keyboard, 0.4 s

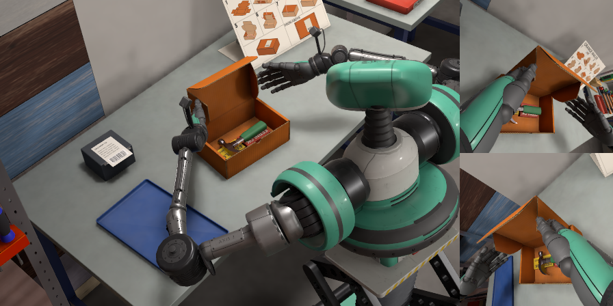R 48 1142 1413, -73 23 -64, -53 41 74, 28, tips 55 104 74, 27 142 98, 4 152 103, -17 145 98, -40 123 85. L -93 1142 1305, 78 23 59, 63 -40 -67, 30, tips 56 -104 74, 26 -144 97, 4 -153 102, -17 -142 101, -40 -123 85. Base. Camera 2140, -5 70 71, 100 6 0

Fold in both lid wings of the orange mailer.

R> d25 r5 w38 i4 j2 index 0 1 -1 middle 0 1 -1 L> a40 r5 s14 i3 j4 x1 middle 1 -1 0
